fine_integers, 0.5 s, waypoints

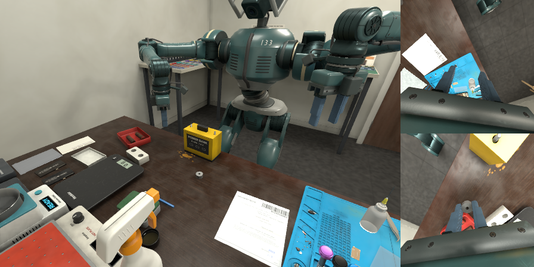R 449 -200 100, 0 0 -100, 68 73 0, 21. L 403 323 232, 0 0 -100, -76 65 0, 50. Base. Camera 950 316 436, -72 -49 -48, -57 82 0
44892,-19996,10003,-11556,-29180,54,2130,40306,32331,23190,13052,-28532,39,5044,0,0,0

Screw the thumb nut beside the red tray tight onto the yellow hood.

43936,-14155,13647,4848,-31011,72,1014,40285,32376,23148,13056,-28529,45,5044,8,-1,0
